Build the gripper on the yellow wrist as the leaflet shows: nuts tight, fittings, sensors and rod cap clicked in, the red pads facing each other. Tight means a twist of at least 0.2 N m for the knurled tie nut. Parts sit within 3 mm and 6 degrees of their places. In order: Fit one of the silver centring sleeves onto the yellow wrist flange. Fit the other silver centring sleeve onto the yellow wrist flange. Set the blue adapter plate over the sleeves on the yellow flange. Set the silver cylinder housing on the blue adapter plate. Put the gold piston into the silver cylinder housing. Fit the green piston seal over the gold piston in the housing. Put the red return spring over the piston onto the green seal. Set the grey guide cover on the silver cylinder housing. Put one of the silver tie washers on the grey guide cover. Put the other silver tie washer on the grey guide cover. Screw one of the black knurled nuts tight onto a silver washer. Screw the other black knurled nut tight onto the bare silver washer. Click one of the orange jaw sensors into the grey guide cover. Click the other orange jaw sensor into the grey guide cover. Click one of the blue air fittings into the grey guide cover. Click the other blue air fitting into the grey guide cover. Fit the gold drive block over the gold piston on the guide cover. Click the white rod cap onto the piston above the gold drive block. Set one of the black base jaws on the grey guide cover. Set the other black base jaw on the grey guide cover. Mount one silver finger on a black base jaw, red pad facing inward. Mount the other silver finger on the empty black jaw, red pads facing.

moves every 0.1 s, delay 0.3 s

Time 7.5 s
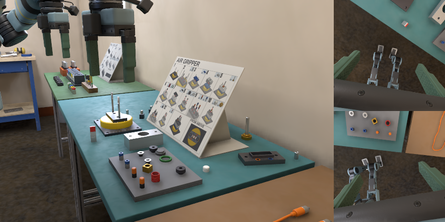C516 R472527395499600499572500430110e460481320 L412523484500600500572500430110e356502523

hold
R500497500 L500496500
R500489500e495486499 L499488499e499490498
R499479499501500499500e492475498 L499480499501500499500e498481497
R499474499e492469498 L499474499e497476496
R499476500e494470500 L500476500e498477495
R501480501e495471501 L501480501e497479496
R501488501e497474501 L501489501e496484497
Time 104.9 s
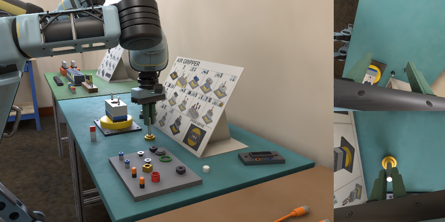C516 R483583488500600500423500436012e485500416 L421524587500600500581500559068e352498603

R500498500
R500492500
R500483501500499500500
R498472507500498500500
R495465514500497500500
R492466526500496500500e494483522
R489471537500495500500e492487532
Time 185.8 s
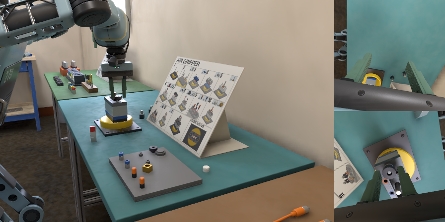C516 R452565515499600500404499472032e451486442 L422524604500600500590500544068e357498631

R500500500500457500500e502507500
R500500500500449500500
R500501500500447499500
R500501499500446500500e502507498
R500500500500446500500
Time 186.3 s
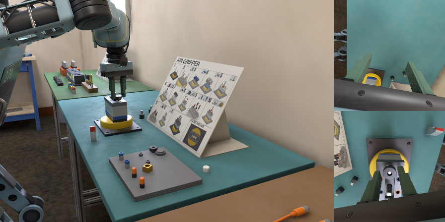C516 R452565515499600500439499421032e453489440 L422524604500600500590500544068e357498631

R500500500500446500500
R500500500500446500500e501505499
R500500500500446500500
R500500500500446500500
R500501500500446500500e501505499
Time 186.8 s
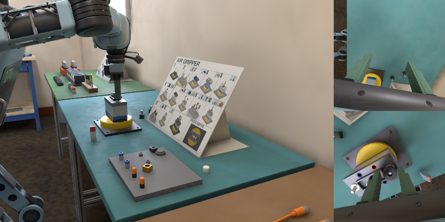C516 R452565515499600499527500404032e454493439 L422524604500600500590500544068e357498631

R500500500500446500500
R500500500500446500500
R500501500500446500500e501505500
R500500500500446500500
R499500500500446500500
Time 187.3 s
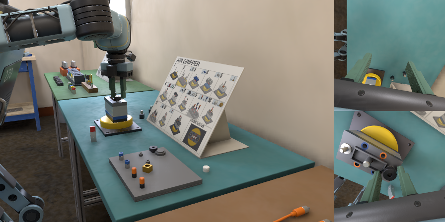C516 R452565515499600499596501473032e454496439 L422524604500600500590500544068e357498631

R500500500501446500500e501504498
R500500500501446500500
R500499500500445499500
R500500500500446499500e500503500
R500501500500446500500
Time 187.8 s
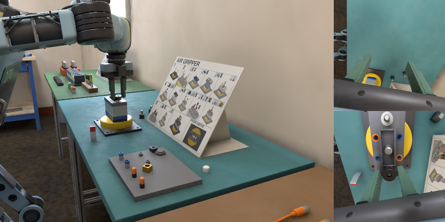C516 R452565515499600500572501569032e455499438 L422524604500600500590500544068e357499631

R501500500500446500500e500501500
R500501499500446500500
R500500500500446500500
R500500500500446500500e500502500
R500500500500447500500
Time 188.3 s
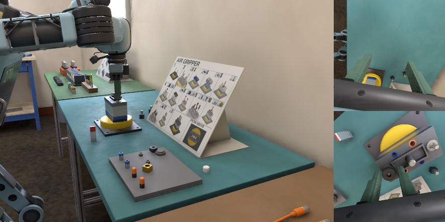C516 R452565515500600499467501595032e455501438 L422524604500600500590500544068e357498631

R500500500500448500500
R500501500500452500500
R500500500501461500500e500499499
R500500500500478500500
R500499500500493500500
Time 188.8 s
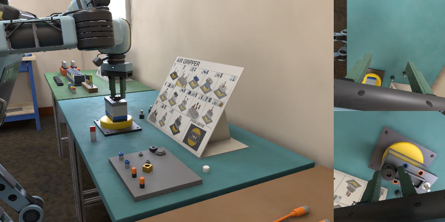C516 R452565515500600499403500525032e455504438 L422524604500600500590500544068e357498631

R500500500
hold
hold
hold
R500500500500500500468
hold
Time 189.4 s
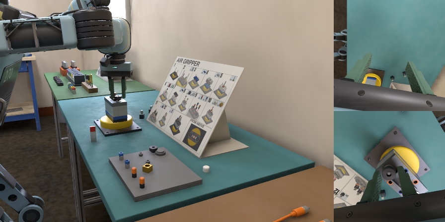C516 R452565515500600499400500506032e455503438 L422524604500600500590500544068e357498631

hold
hold
R500500500500509500500
R500500500500524500500
R500500500500538500500
R500500500500548500500e500497500
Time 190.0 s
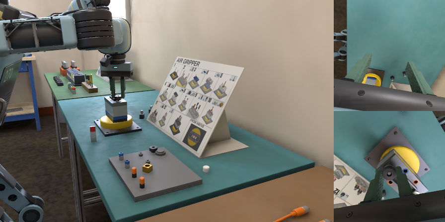C516 R452565515500600499400500507025e455503438 L422524604500600500590500544068e357498631

R500500500500553500500
R499500500500554500500
R499500500500554500500e500497501
R499500500500554500500
R499500501500555500500e499494502
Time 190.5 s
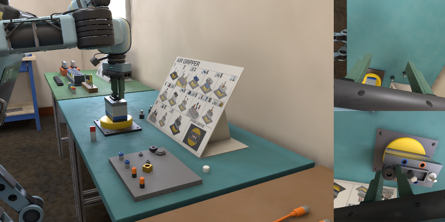C516 R452565515500600499430500571025e455502438 L422524604500600500590500544068e357498631

R499500501500555501500
R499500501500554501500
R499500501500554500500e499494502
R499500501500555500500
R499500501500554500500
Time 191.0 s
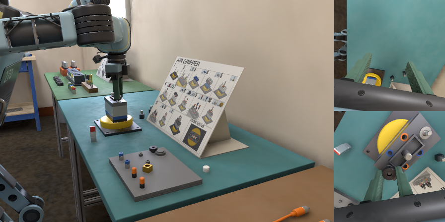C516 R452565515500600499526501597025e455500438 L423524604500600500590500544068e357498631

R499500502500554500500e500497500
R499500502500554501500e499494502
R500500502501554500500
R500500502501554500500e499495501
R500500502501555500500
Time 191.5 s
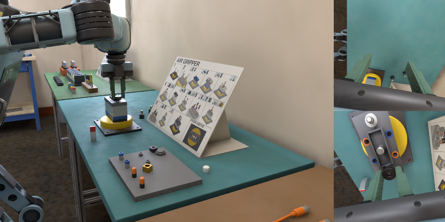C516 R452565514500600499598500518025e454497439 L422524604500600500590500544068e357499631

R500500502500555500500e499494501
R500500502500554500500
R500500502501554500500e498492503
R500500502501554500500
R501500502500554500500
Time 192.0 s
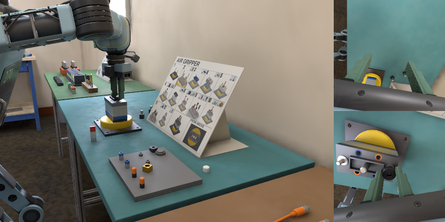C516 R452566514500600499573500431025e454495439 L422524604500600500590500544068e357499631

R501500502500555500500e498492503
R501499502501555500500
R500499501501555500500
R500499501500555500500e498492501
R500499501500551500500
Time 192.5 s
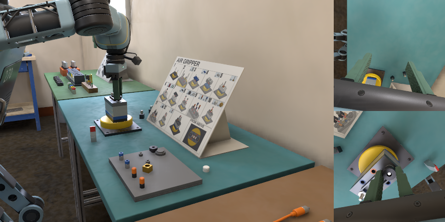C516 R452566514499600499469499405025e453491440 L422524604500600500590500544068e357498631

R500499501500544499500
R500499501500531500500e497491504
R500499501500514500500
hold
hold
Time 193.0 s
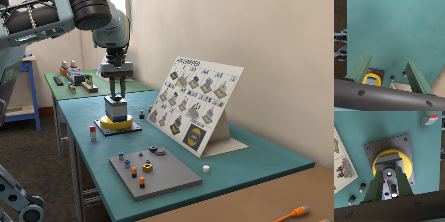C516 R452566515499600499408499462025e452488441 L422524604500600500590500544068e357499631

R500499501501500500500
hold
hold
R500499501500500500515
R500499501500500500507
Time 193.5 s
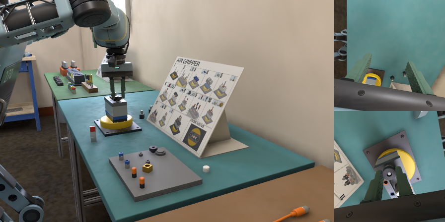C516 R452566515499600499403499474025e452486441 L423524604500600500590500544068e357498631

hold
hold
hold
hold
R500500500500491500500
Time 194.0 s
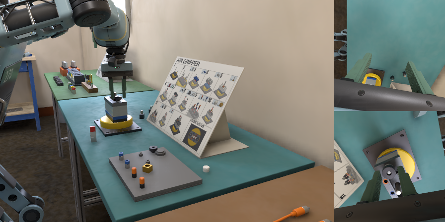C516 R452565515499600499403499474032e451486442 L422524604500600500590500544068e357498631

R500500500500476500500
R500501500500462500500
R500501499500452500500
R500500500500447500500e502507498
R500500500500445500500
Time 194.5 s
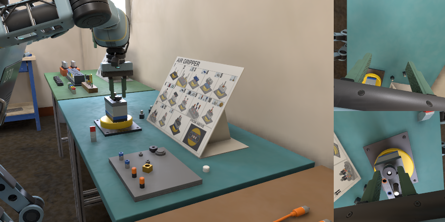C516 R452565515499600499409499458032e452487441 L422524604500600500590500544068e357498631

R500500500500446499500
R500501500500446500500e502507497
R500500500500446500500
R500499500500445500500e501505499
R500499500500445500500
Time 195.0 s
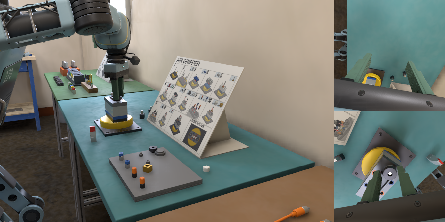C516 R452566515500600499484499401032e453492440 L422524604500600500590500544068e357498631

R500501500500446500500e501506499
R500502500500446500500
R500500500500445500500e501505498
R500500499500445500500
R500499500500446500500e500502500
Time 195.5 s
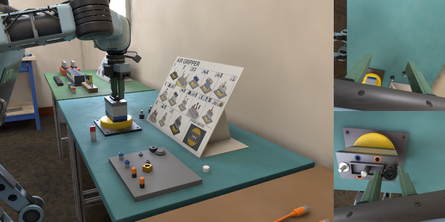C516 R452566515499600499577500436032e454496439 L422524604500600500590500544068e357498631

R500500500500446500500
R500501500500445500500
R500501500500446500500e501504499
R500499500501446500500
R500500500500445500500
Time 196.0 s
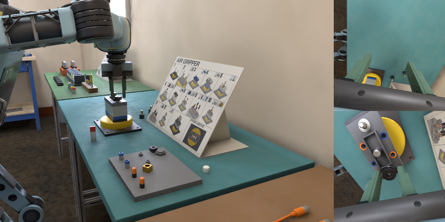C516 R452565515499600499594501534032e454498439 L422524604500600500590500544068e357498631

R500500500500446499500e500502500
R500501500500445500500
R500500500500446500500e500502499
R500500500501446500500
R500499500501445500500
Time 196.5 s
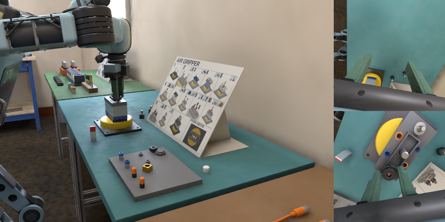C516 R452566515499600499519501598032e455501438 L422524604500600500590500544068e357498631

R500501500500446500500e500501500
R500500500500446500500
R500499500500449500500
R500501500500456500500
R501500500500469500500e500499500
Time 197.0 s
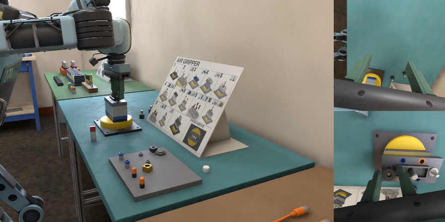C516 R452566515499600499426500567032e455502438 L422524604500600500590500544068e357498631

R500500500500486500500
hold
R500500500
hold
hold
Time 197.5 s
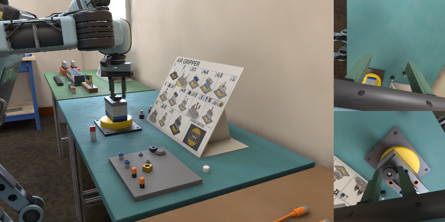C516 R452566515499600499400499505032e455503438 L422524604500600500590500544068e357498631

R500500500500500500468
hold
hold
hold
R500500500500503500500
R500500500500516500500
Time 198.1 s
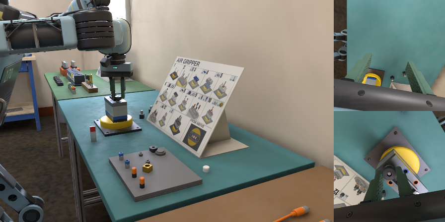C516 R452566515499600499400499505025e455503438 L422524604500600500590500544068e357498631

R500500500500531500500
R500500500500544500500e500497500
R500500500500551500500
R499500500500554500500
R499500500500554500500e500496500
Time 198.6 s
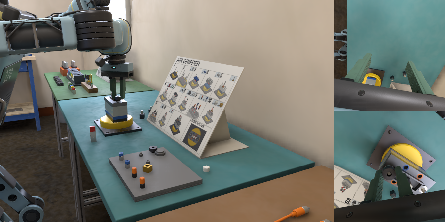C516 R452566515499600499407500537025e455503438 L422524604500600500590500544068e357498631

R499500500500555500500
R499500501500555500500
R499500501500554500500e499495501
R499500501500554500500
R499500501500554501500
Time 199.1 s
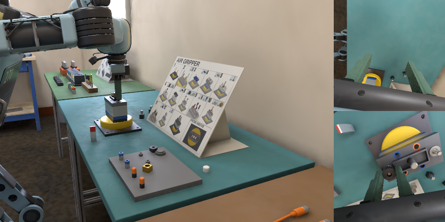C516 R452566515500600500484500599025e455502438 L423524604500600500590500544068e357499631

R499500501500554501500e499494502
R499500501500554500500
R499500501500555500500
R499500502500554500500e500497500
R500500502500554500500
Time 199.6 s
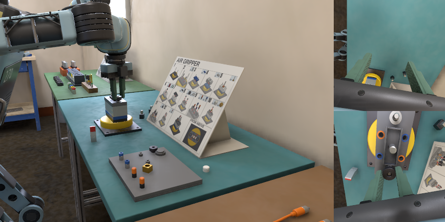C516 R452566514500600499576501564025e455499438 L423524604500600500590500544068e357498631

R500500502500555500500e499494501
R500500502501555500500
R500500502501555500500e499495500
R500500502501555500500
R500500502500554500500e498492502
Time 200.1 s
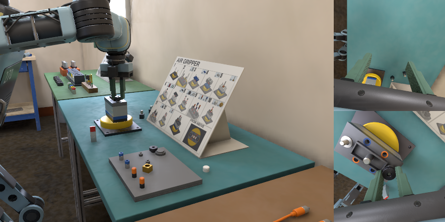C516 R452566514500600499594500467025e454497439 L422524604500600500590500544068e357499631

R500500502500554500500
R500500502501554500500
R501500502500555500500e499494500
R501499502500554500500
R500499501500554500500e498492502
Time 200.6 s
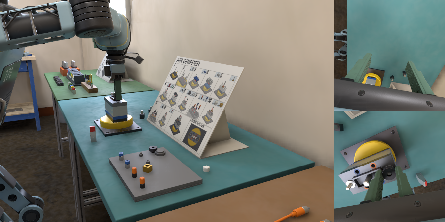C516 R452566514499600499520499402025e454494439 L422524604500600500590500544068e357498631

R500499501500555500500
R500499501500554500500e497489502
R500499501500548500500
R500499501500539500500
R500499501500522500500
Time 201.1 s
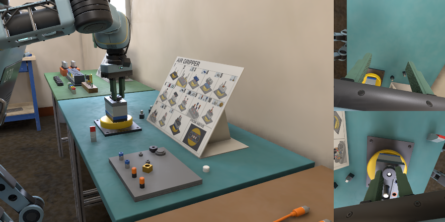C516 R452566515499600499426499433025e453490440 L423524604500600500590500544068e357498631

R500499501500507500500
hold
hold
R500499501500500500515
R500499501500500500507
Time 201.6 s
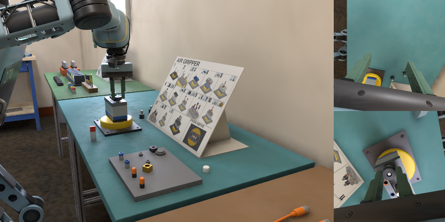C516 R452566515499600499403499474025e452488441 L422524604500600500590500544068e357499631

hold
hold
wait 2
R500500500500491500500
R500500500500476500500
R500500500500462500500e501503498
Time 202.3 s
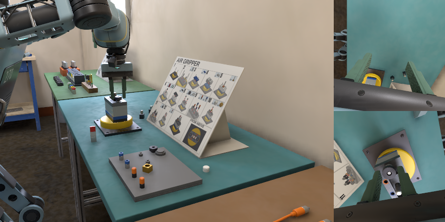C516 R452566515499600499403499474032e452488441 L422524604500600500590500544068e357499631

R500501500500452499500
R500501500500446499500
R500500499500445500500e502507497
R500500499500446500500
R500500500500446500500
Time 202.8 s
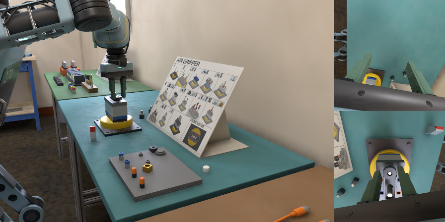C516 R452566515500600499430499429032e453490441 L422524604500600500590500544068e357499631

R500501500500446500500e502508498
R500500500500446500500
R500500500500446500500e501506500
R500500500500446500500
R500500500500446500500e501505500
